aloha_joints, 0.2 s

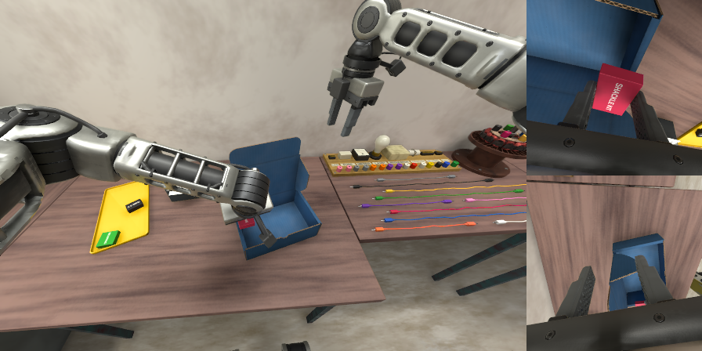R joints 100 40 -84 76 95 -102 -67, 525 -241 316, 2 2 -100, -97 -25 -2, 50. L joints 90 13 -111 110 61 -82 119, 404 21 119, 38 11 -92, -26 97 1, 43. Torso joints 442. Base. Camera 122 -7 540, 72 -6 -69, -9 -100 0
[1.566, 0.220, -1.930, 1.915, 1.065, -1.423, 2.069, 0.39, 1.737, 0.698, -1.473, 1.335, 1.652, -1.777, -1.167, 0.45, 0.442, 0.000, 0.000, 0.000]

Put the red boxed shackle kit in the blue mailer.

[1.565, 0.051, -1.896, 1.714, 1.130, -1.418, 2.024, 0.36, 1.747, 0.694, -1.469, 1.327, 1.657, -1.789, -1.169, 0.45, 0.436, 0.000, 0.000, 0.000]
